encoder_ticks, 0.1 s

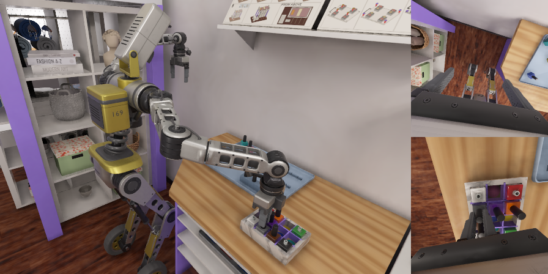R joints 95 120 -100 71 -91 84 36, 93 -717 75, 0 0 -100, 100 9 0, 16. L joints 128 30 -98 96 -56 98 -114, 391 101 335, 0 0 -100, 0 -100 0, 110. Torso joints 376. Base. Camera -452 -981 628, 64 64 -43, 72 -69 5
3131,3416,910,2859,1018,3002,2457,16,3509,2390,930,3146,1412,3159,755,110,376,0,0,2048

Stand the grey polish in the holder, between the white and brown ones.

3131,3415,910,2859,1018,3002,2457,31,3509,2390,930,3146,1412,3158,755,110,376,0,0,2048
